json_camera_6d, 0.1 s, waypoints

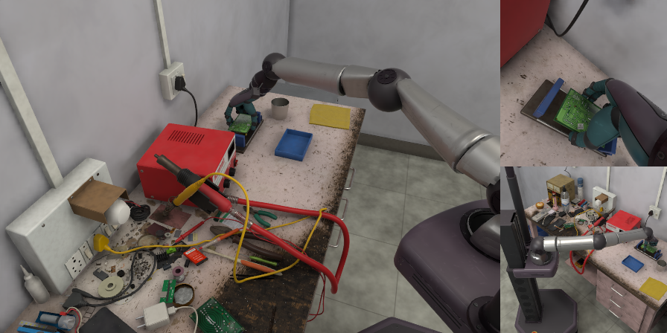R -25 -137 1224, 7 78 62, -93 -17 32, 57, tips 15 11 125, 24 84 125, 7 81 125, -10 41 63, -22 39 57. Camera 721, -1 -77 -64
{"arm": {"position": [-0.025, -0.137, 1.224], "rotation": [-0.352, 0.597, -0.720, -0.933, -0.169, 0.317], "gripper": 0.057, "thumb": [0.015, 0.011, 0.125], "index": [0.024, 0.084, 0.125], "middle": [0.007, 0.081, 0.125], "ring": [-0.010, 0.041, 0.063], "little": [-0.022, 0.039, 0.057]}}

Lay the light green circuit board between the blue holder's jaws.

{"arm": {"position": [-0.026, -0.124, 1.233], "rotation": [-0.352, 0.600, -0.719, -0.934, -0.169, 0.316], "gripper": 0.042, "thumb": [0.015, 0.013, 0.125], "index": [0.023, 0.083, 0.125], "middle": [0.006, 0.080, 0.125], "ring": [-0.010, 0.041, 0.063], "little": [-0.021, 0.040, 0.057]}}
